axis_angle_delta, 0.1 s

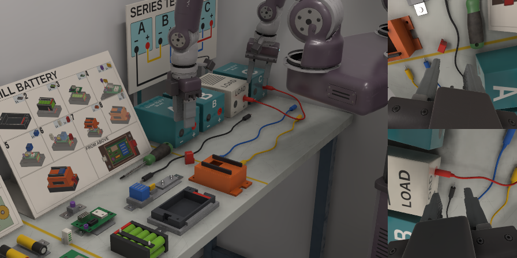R 446 -71 119, 13 2 -99, -80 -59 -12, 38. L 363 305 117, 0 -2 -100, 98 -19 0, 40. Base. Camera -736 1294 744, 67 -62 -40, -68 -74 1

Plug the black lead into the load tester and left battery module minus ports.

right position: -0.5 2.3 0.2; rotation: 0.24 -0.16 -0.96 8.4
left position: -1.1 5.7 0.2; rotation: 0.05 0.03 1.00 8.0
base: 0.0 0.0 0.0
